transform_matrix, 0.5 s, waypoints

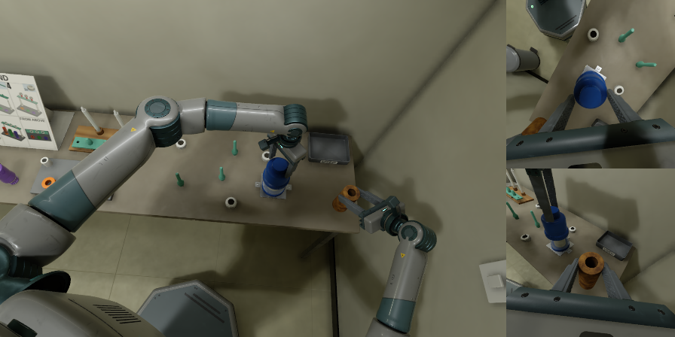R 751 -267 186, 39 65 -65, 86 -51 0, 54. L 714 -17 190, 0 0 -100, 36 93 0, 80. Base. Camera 256 -139 1076, 40 19 -90, 54 -84 6
right matrix: 0.330 0.860 0.390 0.751 0.557 -0.511 0.655 -0.267 0.762 0.001 -0.647 0.186; gripper: 0.054
left matrix: -0.933 0.360 0.002 0.714 0.360 0.933 -0.004 -0.017 -0.003 -0.003 -1.000 0.190; gripper: 0.080
base: 0.000 0.000 0.000

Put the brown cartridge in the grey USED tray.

right matrix: 0.474 0.675 0.566 0.804 0.436 -0.738 0.516 -0.221 0.765 0.002 -0.644 0.186; gripper: 0.044
left matrix: -0.909 0.359 0.213 0.707 0.351 0.933 -0.073 0.014 -0.225 0.009 -0.974 0.260
base: -0.001 0.000 0.000
